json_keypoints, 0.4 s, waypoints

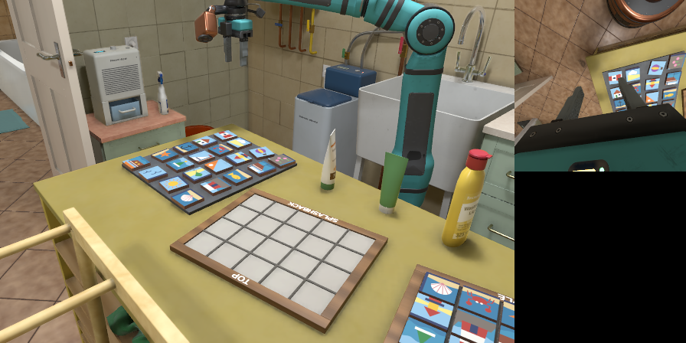R 378 -467 231, 0 0 -100, 3 100 0, 64. Camera 1180 494 507, -60 -64 -47, -73 68 1
{"arm": {"points": [377.6, -467.2, 350.6, 376.1, -509.0, 230.7, 379.0, -425.5, 230.6]}}

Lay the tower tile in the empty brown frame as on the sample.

{"arm": {"points": [451.7, -428.4, 195.0, 447.1, -470.3, 75.1, 456.1, -387.1, 74.9]}}
